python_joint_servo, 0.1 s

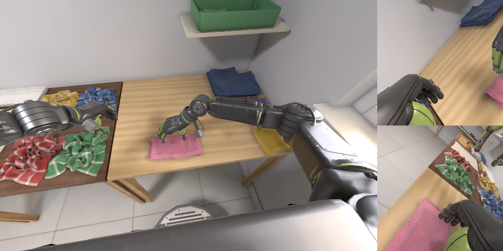R joints 62 28 -84 90 87 -48 -36, 437 10 861, 1 4 -100, 2 100 4, 80, tips 15 -1 125, 21 94 126, 4 94 125, -12 95 122, -28 95 107. L joints 101 71 -114 126 52 -44 52, 453 237 990, 9 -4 -100, -93 34 -9, 51, tips 15 -14 125, 21 -80 125, 4 -80 125, -12 -80 121, -27 -82 110. Torso joints 473. Base. Head -8 54. Camera 96 -8 1431, 58 -8 -81, -14 -99 0
right.servo_j([1.090, 0.494, -1.472, 1.579, 1.523, -0.844, -0.626])
right.gripper.move(0.080)
right.move_thumb(0.015, -0.001, 0.125)
right.move_index(0.021, 0.094, 0.126)
right.move_middle(0.004, 0.094, 0.125)
right.move_ring(-0.012, 0.095, 0.122)
right.move_little(-0.028, 0.095, 0.107)
left.servo_j([1.755, 1.239, -1.988, 2.192, 0.907, -0.774, 0.900])
left.gripper.move(0.051)
left.move_thumb(0.015, -0.014, 0.125)
left.move_index(0.021, -0.080, 0.125)
left.move_middle(0.004, -0.080, 0.125)
left.move_ring(-0.012, -0.080, 0.121)
left.move_little(-0.027, -0.082, 0.110)
torso.move(0.473)
base.move(0.000, 0.000, 0.000)
head.move(-0.140, 0.943)

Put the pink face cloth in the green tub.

right.servo_j([1.066, 0.496, -1.474, 1.561, 1.521, -0.829, -0.654])
right.move_index(0.021, 0.095, 0.126)
right.move_middle(0.004, 0.095, 0.125)
right.move_little(-0.028, 0.096, 0.107)
left.move_ring(-0.013, -0.080, 0.121)
left.move_little(-0.027, -0.082, 0.109)
